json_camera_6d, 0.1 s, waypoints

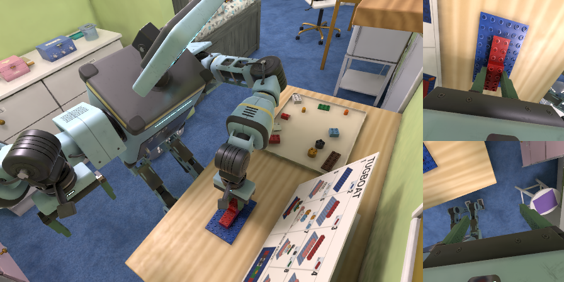R -291 169 572, 11 69 71, -66 59 -47, 110. L 73 192 745, 10 70 71, -81 -35 46, 31. Base. Camera 718, -11 -69 -71
{"right": {"position": [-0.291, 0.169, 0.572], "rotation": [0.746, 0.418, -0.519, -0.658, 0.588, -0.471], "gripper": 0.110}, "left": {"position": [0.073, 0.192, 0.745], "rotation": [-0.571, 0.624, -0.534, -0.815, -0.352, 0.460], "gripper": 0.031}, "base": [0.000, 0.000, 0.000]}

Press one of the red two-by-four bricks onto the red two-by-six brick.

{"right": {"position": [-0.290, 0.169, 0.572], "rotation": [0.746, 0.418, -0.519, -0.658, 0.588, -0.471], "gripper": 0.110}, "left": {"position": [0.073, 0.193, 0.746], "rotation": [-0.570, 0.631, -0.526, -0.815, -0.357, 0.456], "gripper": 0.000}, "base": [0.000, 0.001, 0.000]}
